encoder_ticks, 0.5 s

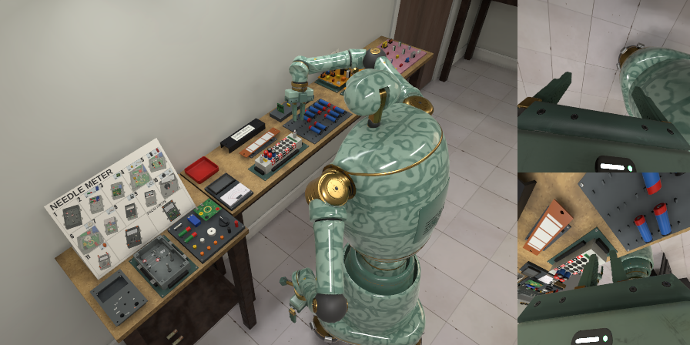R joints 115 34 -102 85 -91 96 -139, 553 -138 903, -19 28 -94, -41 -89 -19, 22. L joints -39 41 -13 112 30 -58 48, 109 341 497, 0 0 -100, 1 -100 0, 110. Torso joints 201. Base. Camera -347 895 1983, 53 -46 -71, -71 -70 -7
3355,2440,892,3010,1017,3141,461,22,1604,2511,1899,3320,2392,1383,2591,110,201,0,0,2048

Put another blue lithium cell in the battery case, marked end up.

3415,2569,805,3272,726,2983,542,22,1604,2511,1899,3320,2392,1383,2591,110,201,0,0,2048
